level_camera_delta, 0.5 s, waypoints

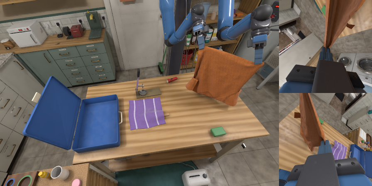R 344 441 720, 7 67 -74, -64 -55 -54, 3. L 569 440 546, 4 78 -62, 63 46 63, 3. Base. Camera 837, -6 75 65, 100 8 0

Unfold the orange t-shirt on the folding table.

R529473530492522474498 L470472471498528482498 B500500500
